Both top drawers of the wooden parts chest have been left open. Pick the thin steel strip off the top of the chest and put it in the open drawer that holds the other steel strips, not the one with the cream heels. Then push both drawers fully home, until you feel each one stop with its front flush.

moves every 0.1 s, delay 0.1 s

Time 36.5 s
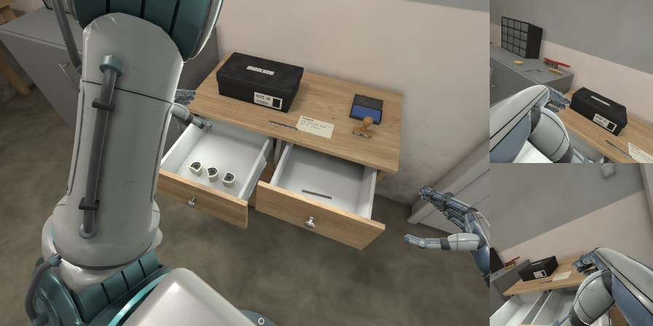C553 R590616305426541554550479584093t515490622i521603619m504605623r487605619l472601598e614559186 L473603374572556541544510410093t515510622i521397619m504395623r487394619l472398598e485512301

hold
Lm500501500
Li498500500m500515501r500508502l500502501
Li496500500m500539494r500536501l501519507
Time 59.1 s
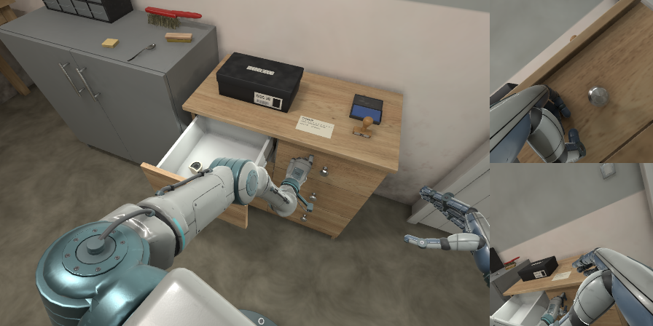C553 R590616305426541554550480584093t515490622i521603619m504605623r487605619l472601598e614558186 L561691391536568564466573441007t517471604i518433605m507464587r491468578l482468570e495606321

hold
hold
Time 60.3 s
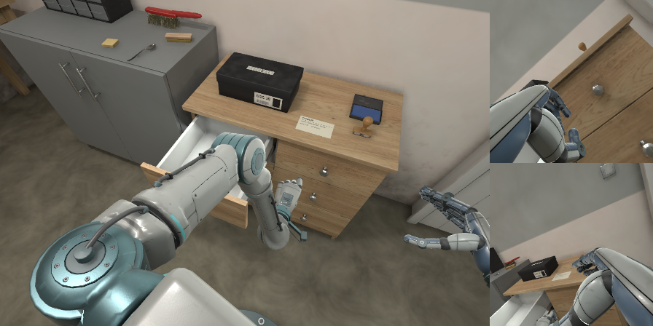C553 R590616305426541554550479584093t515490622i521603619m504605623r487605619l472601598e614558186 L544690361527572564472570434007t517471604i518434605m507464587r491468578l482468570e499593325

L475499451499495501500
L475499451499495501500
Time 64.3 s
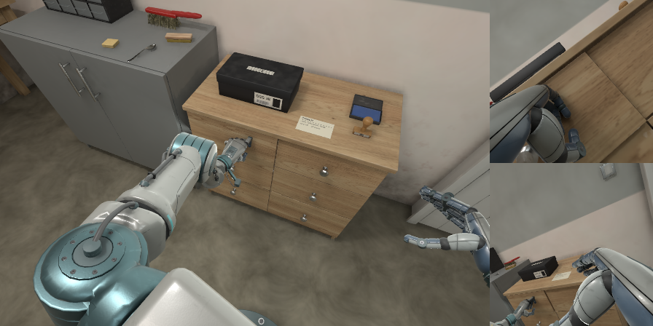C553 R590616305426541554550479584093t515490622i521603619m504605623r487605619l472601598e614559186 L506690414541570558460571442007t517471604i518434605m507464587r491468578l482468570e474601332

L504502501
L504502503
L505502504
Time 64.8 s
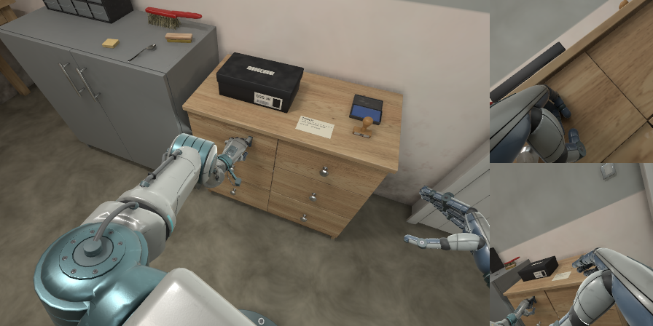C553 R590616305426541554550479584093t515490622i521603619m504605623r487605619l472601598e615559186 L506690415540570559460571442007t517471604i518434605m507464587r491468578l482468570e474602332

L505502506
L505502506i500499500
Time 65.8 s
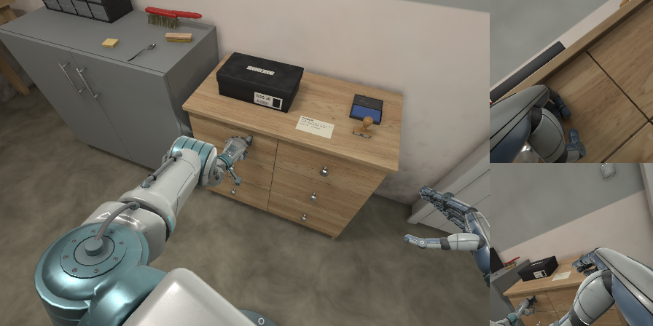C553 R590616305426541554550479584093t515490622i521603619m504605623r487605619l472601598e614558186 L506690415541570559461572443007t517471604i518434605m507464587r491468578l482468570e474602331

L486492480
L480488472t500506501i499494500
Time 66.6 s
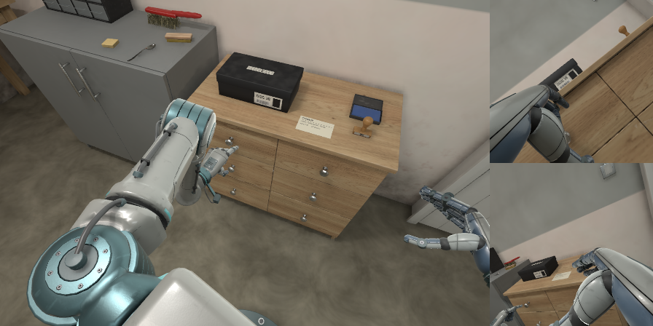C553 R590616305426541554550479584093t515490622i521603619m504605623r487605619l472601598e614558186 L488679390540570559460571442060t515507622i516400619m507464587r491468578l482468570e475583337

L496498493t500503500
L498500498t499501500
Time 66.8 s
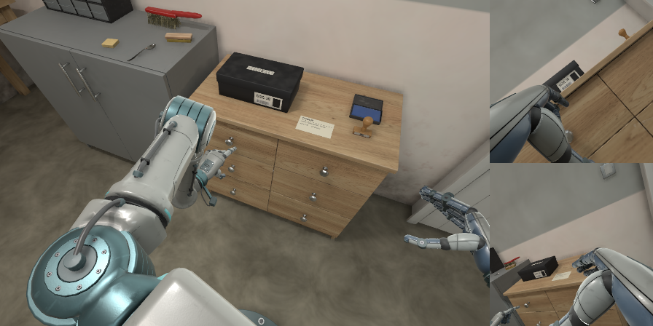C553 R590616305426541554550479584093t515490622i521603619m504605623r487605619l472601598e614558186 L487678389540570559460571442063t516510622i516398619m507464587r491468578l482468570e475582337

hold
hold
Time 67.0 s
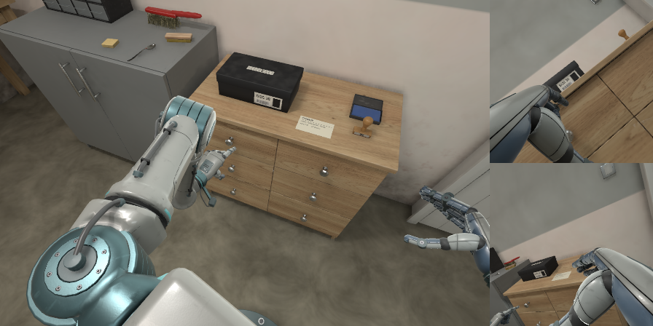C553 R590616305426541554550479584093t515490622i521603619m504605623r487605619l472601598e614558186 L486678389540570559460571442064t515510622i516397618m507464587r491468578l482468570e475583337

hold
hold
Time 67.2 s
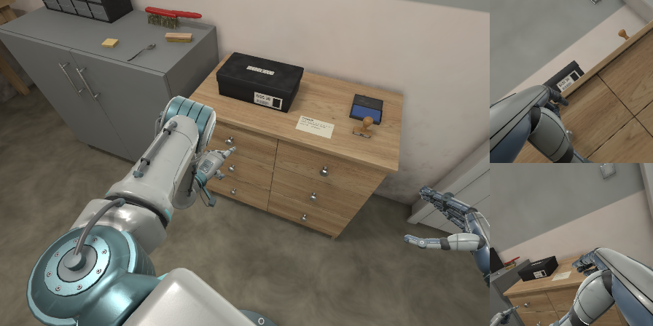C553 R590616305426541554550479584093t515490622i521603619m504605623r487605619l472601598e614558186 L486678389541570559460571442064t515510622i516397618m507464587r491468578l482468570e475583337

hold
hold
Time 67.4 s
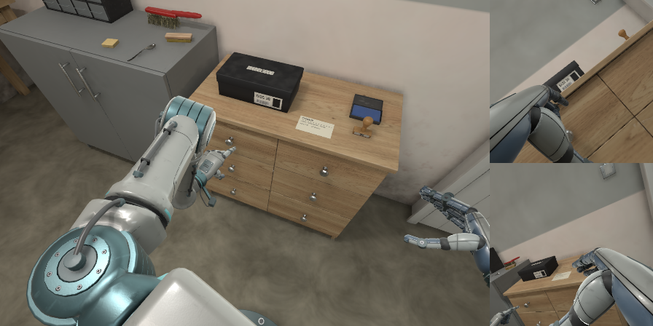C553 R590616305426541554550479584093t515490622i521603619m504605623r487605619l472601598e614558186 L486678389541570559460571442064t515510622i516397618m507464587r491468578l482468570e475583337

hold
hold
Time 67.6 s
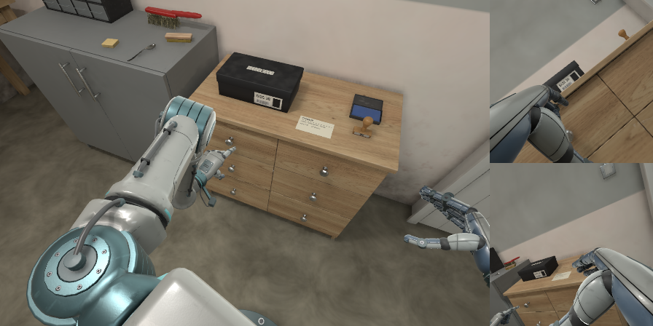C553 R590616305426541554550479584093t515490622i521603619m504605623r487605619l472601598e614558186 L486678389541570559460571442064t515510622i516397618m507464587r491468578l482468570e475583337

hold
hold
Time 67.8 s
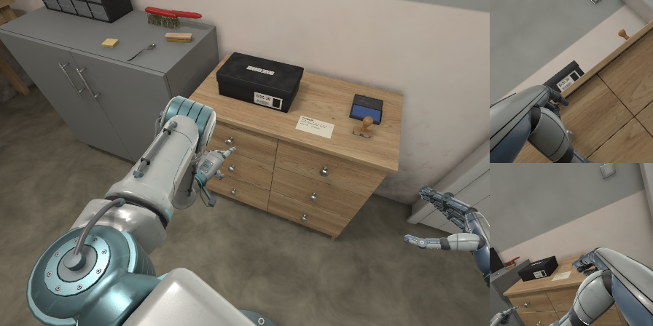C553 R590616305426541554550479584093t515490622i521603619m504605623r487605619l472601598e614558186 L486678389541570559460571442064t515510622i516397618m507464587r491468578l482468570e475583337

done
